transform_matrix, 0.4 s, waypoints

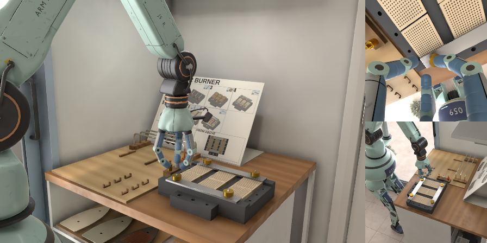R 410 -60 93, 0 0 -100, -87 -49 0, 28, tips 0 -22 146, 19 11 146, -19 11 146. Base. Camera -246 -577 405, 77 59 -24, 61 -79 2
matrix: 0.493 -0.870 0.003 0.410 -0.870 -0.493 0.000 -0.060 0.001 -0.003 -1.000 0.093; gripper: 0.028; thumb: 0.000 -0.022 0.146; index: 0.019 0.011 0.146; middle: -0.019 0.011 0.146
base: 0.000 0.000 0.000

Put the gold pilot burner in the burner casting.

matrix: 0.884 -0.467 0.003 0.450 -0.467 -0.884 -0.001 -0.016 0.003 -0.001 -1.000 0.102; gripper: 0.017; thumb: 0.000 -0.015 0.145; index: 0.011 0.006 0.144; middle: -0.011 0.007 0.143
